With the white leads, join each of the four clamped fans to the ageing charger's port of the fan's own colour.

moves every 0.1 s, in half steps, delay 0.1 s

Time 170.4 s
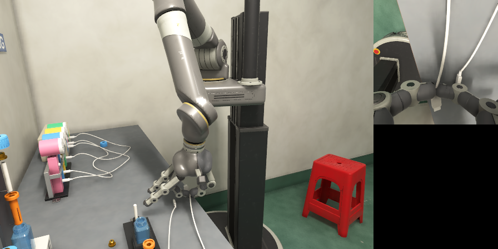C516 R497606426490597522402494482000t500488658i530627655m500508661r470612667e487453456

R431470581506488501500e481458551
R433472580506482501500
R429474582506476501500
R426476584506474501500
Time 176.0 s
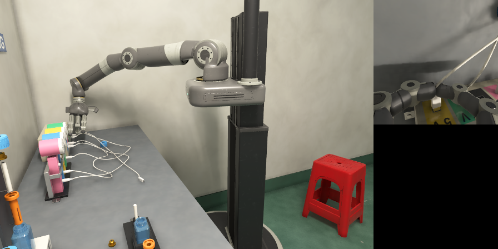C516 R350605581498593465535468412000t500488658i530627655m500508661r470613667e437507569

hold
hold
R495494496498498501500
R491488494498498504500
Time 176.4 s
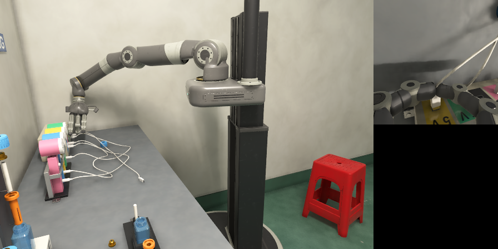C516 R350605580498593465535468412000t500488658i530627655m500508661r470613667e437508569

R487490492498498504500r500506496
R482492490498496504500
R479496490498496504500r500506495
R481494489r500509492
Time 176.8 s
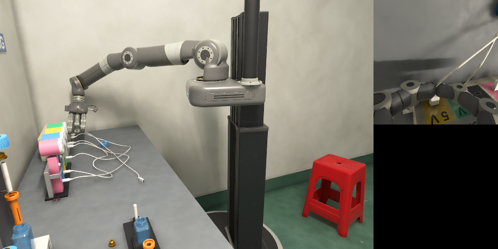C516 R348604580497593463538467413000t500488658i530627655m500508661r470617664e437511569

R483494489r500509492
Rr500511490
hold
hold
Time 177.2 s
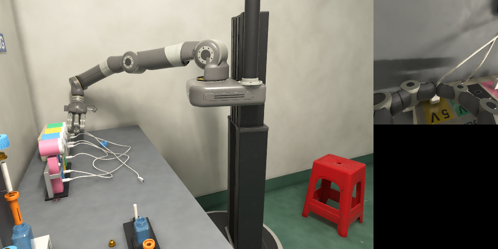C516 R348604580497593463538467414000t500488658i530627655m500509661r470628654e437513568

R482494488
R480492484
R481492482
R481492479r500496504
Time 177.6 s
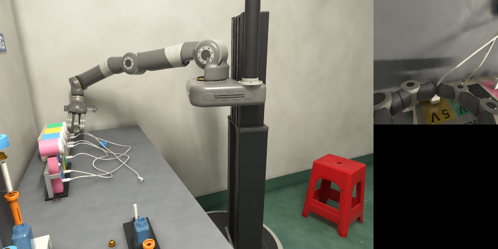C516 R348604580497593463538467414000t500488658i530627655m500509661r470630652e437514568

hold
hold
R487494487t500506496
R492496491
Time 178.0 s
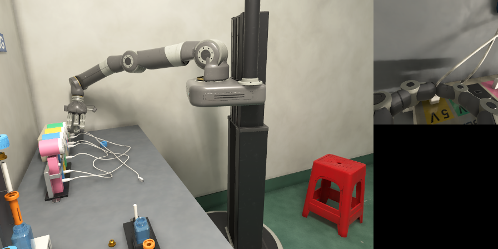C516 R348604579497593463537467413000t500488658i530627655m500509661r470627655e437511568

R498498497
R504500502
hold
R504500502
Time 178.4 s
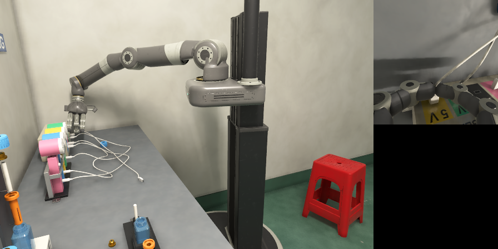C516 R348604579496593463538467414000t500487658i530627655m500508661r470627655e437508569

hold
R502500503
hold
hold
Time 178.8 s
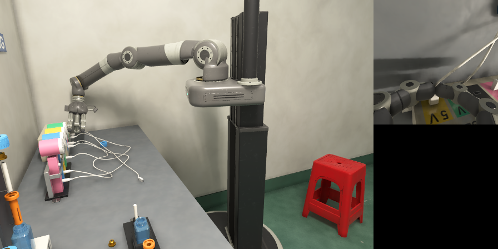C516 R348604580496593462539467414000t500487658i530627655m500508661r470627655e437508570

Rt500498499i500498502m500505499r500498502
R501500502t500497499m500507499
Rm500507499
R502500499t500498500m500506500
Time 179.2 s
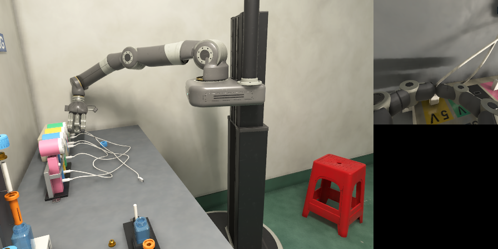C516 R348604580496593463539467414003t500486657i530625657m500512660r470625657e437508570

Rm500501500
R503492501m500499501
R507486503
R520480508m500498500
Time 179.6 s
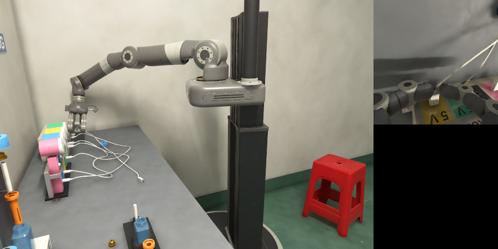C516 R349603580496593463538467414006t500485657i530625657m500514660r470625657e438505570

R537480512
R550482518
R554488520
R534494511
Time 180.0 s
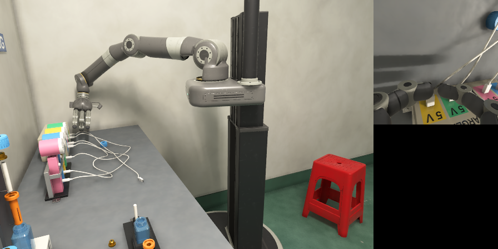C516 R357599583496593463538467414005t500484657i530625657m500513660r470625657e442489575

hold
R500500500
Re495502492
hold
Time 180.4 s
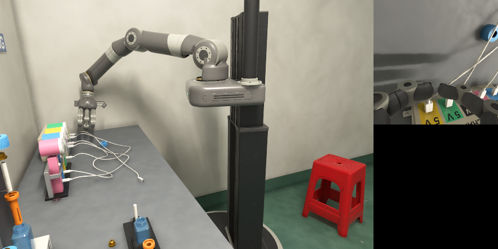C516 R360599584496593462539467414005t500484657i530625657m500513660r470625657e442487575

hold
R519496485501502504500e520458516
R540492469499504510500e541422530
R550484455499504513500e552414533
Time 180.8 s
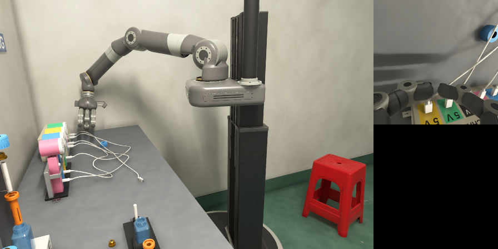C516 R363599582493592463538468413005t500484657i530625657m500513660r470625657e447479578

R553488446500504512500e557426537
R553490439502502511500e556432528
R562492431503502512500e547434510
R569494419503502512500e543432496
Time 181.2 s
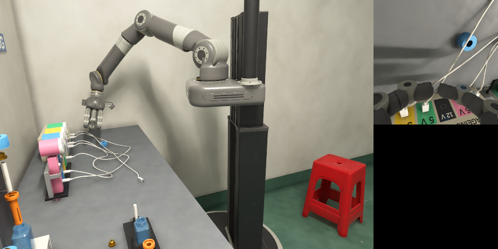C516 R374596570483592464539473412005t500484657i530625657m500513660r470625657e458462583

R574496409505500511500e536438489
R577496406507498510500e530444483
R576498405505490508500e521458481
R573500407504476507500
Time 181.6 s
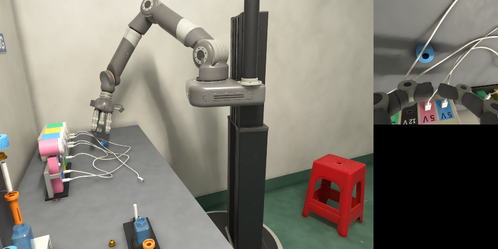C516 R391595550475591468542481411005t500484657i530625657m500513660r470625657e465450580

R572502405503464505500
R571504404503456505500
R569504405502450503500e493498490
R568504403503446501500e486502485
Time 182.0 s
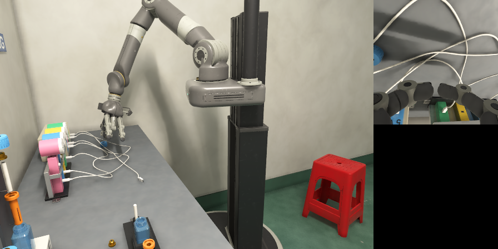C516 R407595529480591465566486426005t500484657i530625657m500513660r470625657e465447577

R566506404503442501500e479504478
R566508404502438499500e470508472
R565508405503436498500e465512465
R561508410505438497500e462510453
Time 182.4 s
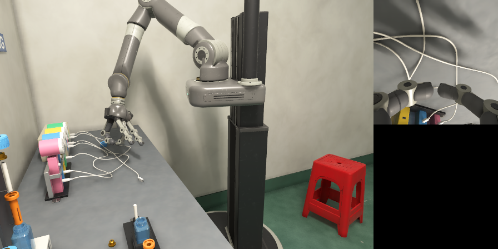C516 R422597508497592462592488463005t500484657i530625657m500513660r470625657e459448570

R558508414506440498500e458512444
R555508416506440498500e458514439
R556512418509440499500e458514425
R554514419510440501500e460510406
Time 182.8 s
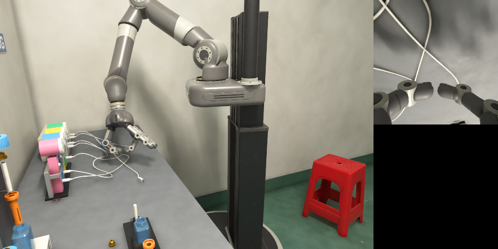C516 R436599489514594469599488509005t500484657i530625657m500513660r470625657e450451555

R554514419511440502500
R552516423512442504500
R548518431512452507500
R537518447512470507500
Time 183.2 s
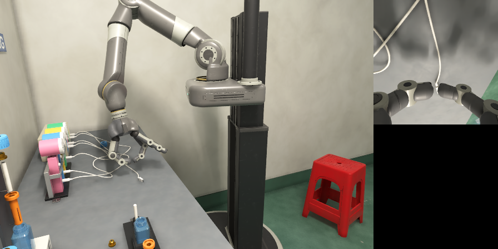C516 R448603472522597486586488550005t500484657i530625657m500513660r470625657e444452530

R526512466509484506500
R512504485
hold
hold
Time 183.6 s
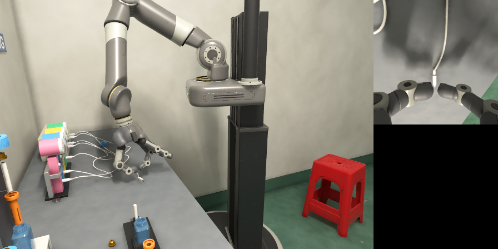C516 R453605466520598493580488559005t500484657i530625657m500513660r470625657e445452520

hold
R506514498
R509528499500498500500
R506532498
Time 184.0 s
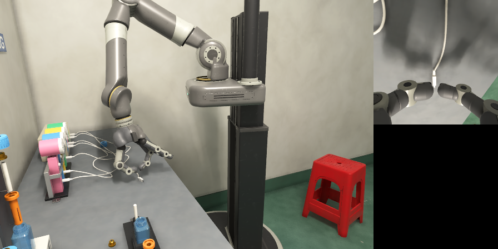C516 R453607466520598493580488559005t500484657i530625657m500513660r470625657e444454518

R502526499
R498514497
R494502494t500500501
R493502493
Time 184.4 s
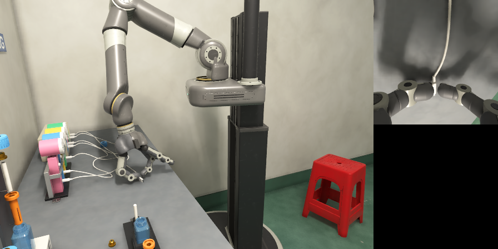C516 R453611465520598493579488560004t500485656i530625657m500513660r470625657e442457516

R491502494
R494500494
R494500494
R494502494
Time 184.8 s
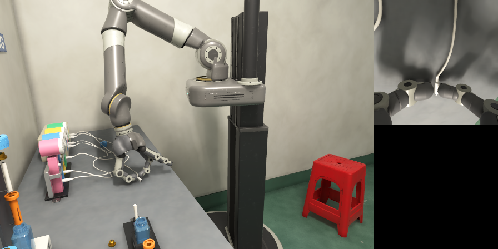C516 R452612463520598493580488559005t500484658i530625657m500513660r470625657e442458516

R495504496
R496504498
R496504498
hold
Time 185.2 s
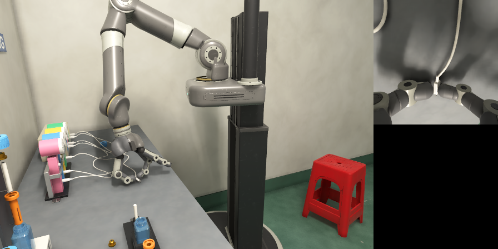C516 R451612462520598493580488559005t500484658i530625657m500513660r470625657e441459516

hold
hold
hold
R494500506496498505500m500501501
